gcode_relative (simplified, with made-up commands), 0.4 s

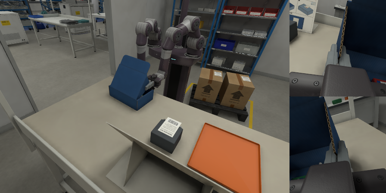R 577 -110 126, 100 -4 -3, -4 -100 -6, 6. L 578 116 125, 100 8 -3, 8 -100 5, 6. Base. Camera 1219 582 592, -67 -49 -56, -61 79 4

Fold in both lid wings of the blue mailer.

T1 G91 G1 X-0.7 Y-0.4 Z-1.2 A0.0 B-0.5 C-0.2 S0.4
T2 G91 G1 X-0.8 Y-0.3 Z-1.2 A-0.1 B-1.2 C0.0 S0.0
